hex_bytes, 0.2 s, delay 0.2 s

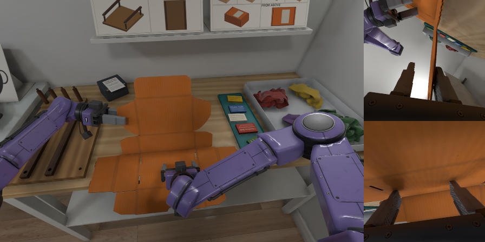R -10 561 318, -9 66 75, -99 0 -11, 94. L -205 428 437, 99 13 -6, 2 30 95, 38. Base. Head -7 46. Camera 1402, 0 71 70, 100 0 0

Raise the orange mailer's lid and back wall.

80080080080080080000085375174C6B083F748992800800800800800
